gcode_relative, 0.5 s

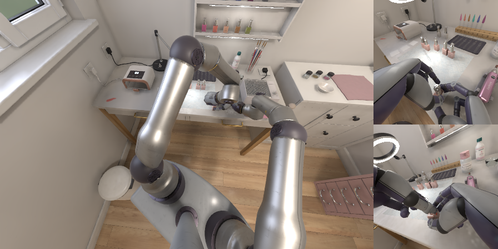R 562 215 32, -48 69 -54, 82 58 0, 27, tips 17 30 137, 24 74 138, 6 73 137, -11 28 71. L 556 223 66, 42 -13 -90, 6 -98 17, 11, tips 16 -27 137, 24 -74 138, 6 -36 97, -11 -30 87. Camera 24 41 678, 41 31 -86, 61 -79 0

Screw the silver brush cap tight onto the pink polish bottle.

T1 G91 G1 X0.0 Y0.1 Z0.0 A0.0 B0.0 C0.0 S11.4
T1 M100 (thumb) 0.9 7.2 -1.1
T1 M100 (index) 0.0 -4.7 -0.4
T1 M100 (middle) 0.0 -4.7 -1.2
T1 M100 (ring) 0.0 0.0 -1.2
T2 G91 G1 X0.5 Y-4.0 Z1.4 A-1.4 B14.1 C43.4 S10.3
